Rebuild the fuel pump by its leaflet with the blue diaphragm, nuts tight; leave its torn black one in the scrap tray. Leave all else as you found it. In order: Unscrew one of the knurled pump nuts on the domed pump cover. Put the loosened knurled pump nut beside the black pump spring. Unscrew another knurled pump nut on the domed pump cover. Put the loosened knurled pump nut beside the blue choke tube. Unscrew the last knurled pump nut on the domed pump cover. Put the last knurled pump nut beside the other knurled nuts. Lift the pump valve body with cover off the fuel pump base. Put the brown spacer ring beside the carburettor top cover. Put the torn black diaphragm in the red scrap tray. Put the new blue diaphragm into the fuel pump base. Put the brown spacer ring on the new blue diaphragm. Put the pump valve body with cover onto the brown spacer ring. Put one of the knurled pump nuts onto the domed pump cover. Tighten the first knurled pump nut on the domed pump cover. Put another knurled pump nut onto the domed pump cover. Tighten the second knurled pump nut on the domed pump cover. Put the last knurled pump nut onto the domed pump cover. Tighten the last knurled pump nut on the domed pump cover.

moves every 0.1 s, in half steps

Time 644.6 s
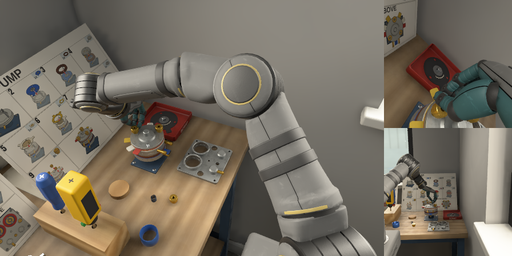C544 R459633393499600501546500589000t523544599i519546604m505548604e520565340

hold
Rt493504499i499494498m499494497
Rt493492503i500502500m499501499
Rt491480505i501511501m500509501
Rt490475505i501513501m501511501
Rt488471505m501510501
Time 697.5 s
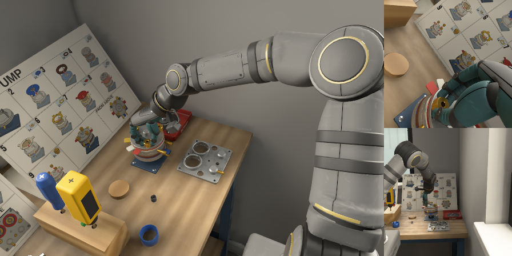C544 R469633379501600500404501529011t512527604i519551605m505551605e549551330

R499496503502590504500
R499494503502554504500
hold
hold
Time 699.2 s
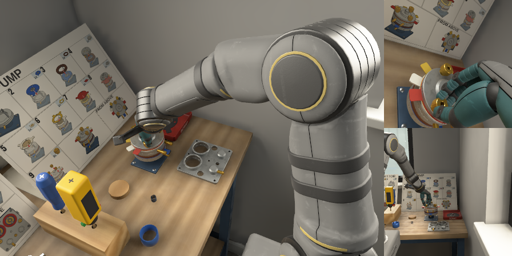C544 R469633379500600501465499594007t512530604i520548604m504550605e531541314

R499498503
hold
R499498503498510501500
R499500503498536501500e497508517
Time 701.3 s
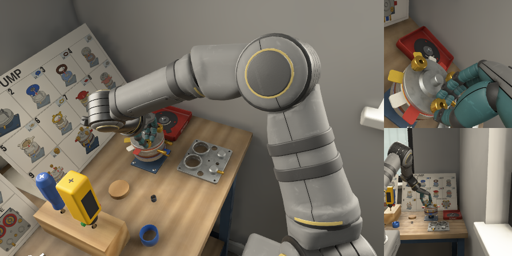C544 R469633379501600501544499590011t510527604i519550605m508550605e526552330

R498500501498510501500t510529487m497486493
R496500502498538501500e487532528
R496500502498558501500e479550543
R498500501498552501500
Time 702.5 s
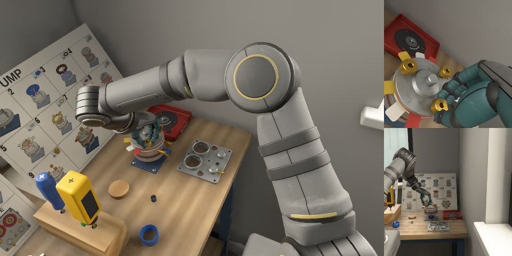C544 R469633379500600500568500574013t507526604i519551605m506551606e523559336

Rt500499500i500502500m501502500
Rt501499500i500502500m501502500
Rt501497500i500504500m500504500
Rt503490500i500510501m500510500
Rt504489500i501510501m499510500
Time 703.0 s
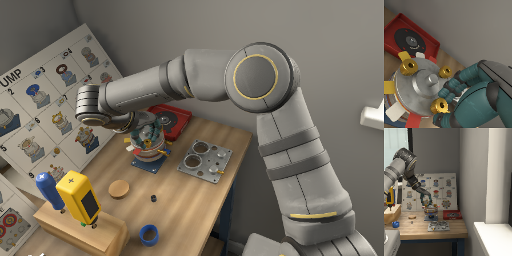C544 R469633379500600500568500574023t508522604i519557605m507557606e523559336

Rt504493500i501506500
hold
Rt501500500m499500500
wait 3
R500494500
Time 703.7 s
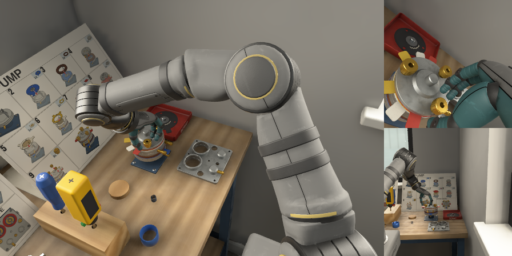C544 R469633379500600500568500574035t512515604i520563605m505563606e523559336

R500484500
R500474500
R500468500
R507458501500496500500t501500500
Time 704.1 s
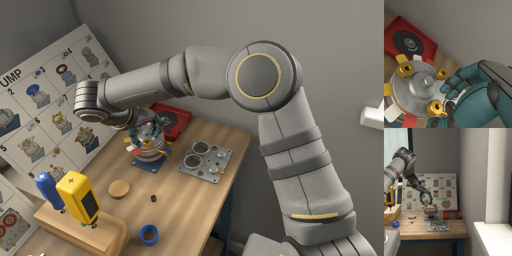C544 R469630379500600500568500574035t512515604i520563605m505563606e524558335

R519444498500490500500i500501500
R538434495500486500500
R555434494500482500500
R570440493500482500500
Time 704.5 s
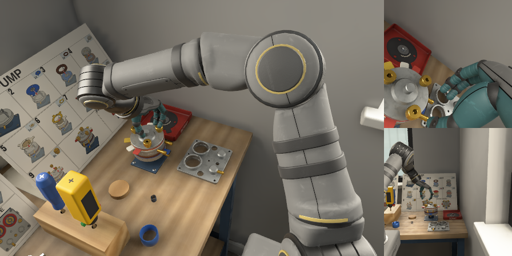C544 R474620378500600500563500578036t513515604i520563605m505563606e530551330

R580446491500482500500
R586450490499482498500
R586452490499482498500
R569466491499486498500
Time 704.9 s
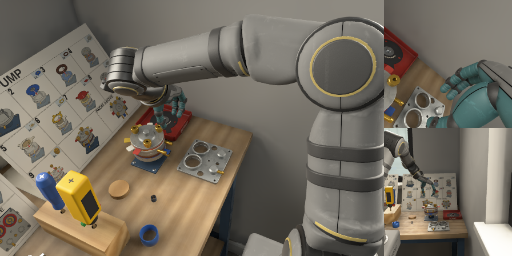C544 R487612377499600500554500584036t513515604i520563605m505563606e541541317

R542480495
R517494499499496498500
hold
hold
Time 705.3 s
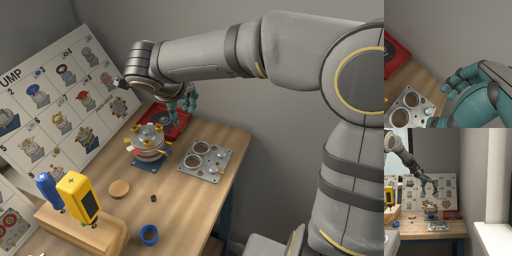C544 R492609376500600500551500586036t513515604i520563605m505563606e543538309

hold
hold
hold
hold
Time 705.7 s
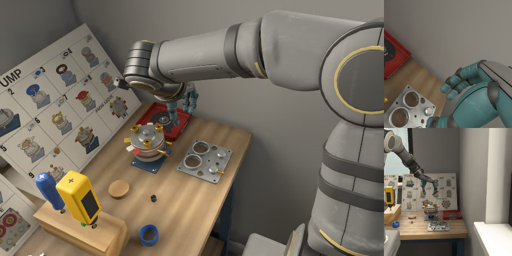C544 R492609376500600500551500586036t513515604i520563605m505563606e543538309

hold
hold
hold
hold
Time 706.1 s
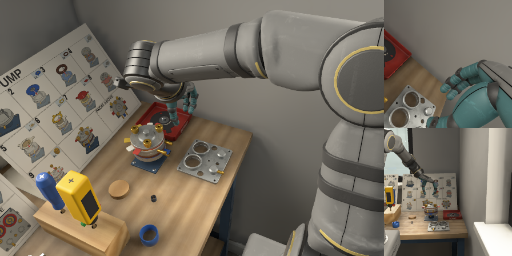C544 R492609376500600500551500586036t513515604i520563605m505563606e543538309

done
